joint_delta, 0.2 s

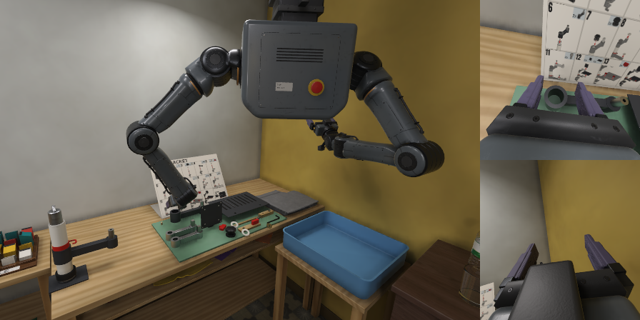R joints -44 20 -10 138 19 20 3, 376 -237 1286, 92 8 39, 6 -100 6, 94. L joints -19 49 -53 88 55 -31 -114, 292 468 859, 69 44 -57, 53 -85 0, 63. Torso joints 717. Base. Camera -833 189 1394, 96 -3 -26, -3 -100 2

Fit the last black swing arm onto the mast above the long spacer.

L511470496444488526517500 B500500500
